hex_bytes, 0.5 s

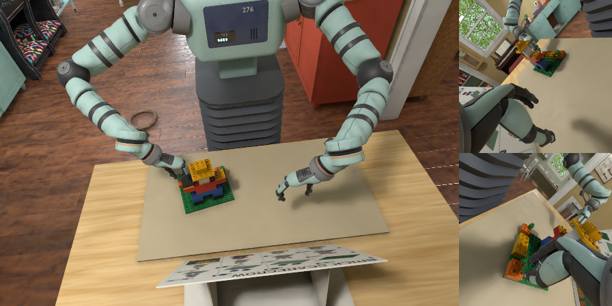R -218 743 573, 1 100 0, 100 -1 -10, 7, tips 13 27 104, 19 49 106, 4 45 104. L 127 699 460, 0 100 0, 100 0 8, 56, tips 13 -5 104, 18 -74 106, 3 -73 105. Base. Camera 1594, -6 75 66, 100 8 0

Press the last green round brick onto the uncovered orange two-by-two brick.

7F07EE85F800800800FFF7FB7E580D8008008008008128028008008008008008004D8800800800800800800800800800800800800
